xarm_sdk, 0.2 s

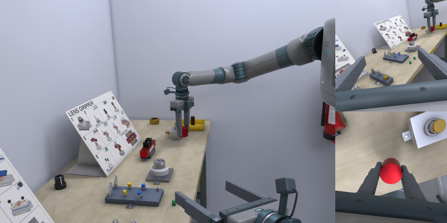R 639 -380 68, 0 0 -100, -61 -79 0, 46. L 578 428 200, 56 -83 -7, -83 -55 -11, 128. Base. Camera 615 1040 551, 7 -96 -26, -100 -6 -5
right.set_servo_cartesian([638.7, -379.9, 68.0, 179.9, 0.0, -37.4])
right.set_gripper_position(306)
left.set_servo_cartesian([578.1, 428.3, 199.5, -122.8, -82.6, -113.5])
left.set_gripper_position(850)
base.move(0.0, 0.0, 0.0)

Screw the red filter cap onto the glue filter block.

right.set_servo_cartesian([643.6, -396.3, 111.1, 179.8, 0.1, -48.4])
right.set_gripper_position(241)
left.set_servo_cartesian([577.8, 428.4, 199.7, -122.4, -82.6, -113.9])
